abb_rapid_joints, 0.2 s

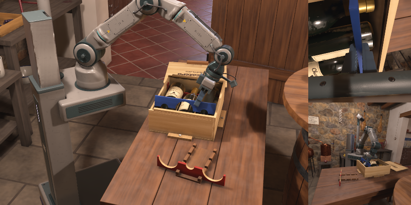R joints 47 44 -7 81 -7 76 -3, 348 -432 137, -38 16 -91, -69 -70 17, 8. Torso joints 515. Base. Camera -449 -1513 913, 42 76 -50, 88 -48 0
MoveAbsJ [46.8,44.2,-7.1,81.4,-7.5,75.9,-2.8], vmax, fine, tool0;
g_MoveTo 7.7;
Set_torso [514.9];
Set_base [0.0,0.0,0.0];

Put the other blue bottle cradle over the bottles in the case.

MoveAbsJ [46.7,44.6,-7.1,81.6,-7.4,75.5,-2.7], vmax, fine, tool0;
g_MoveTo 0.0;
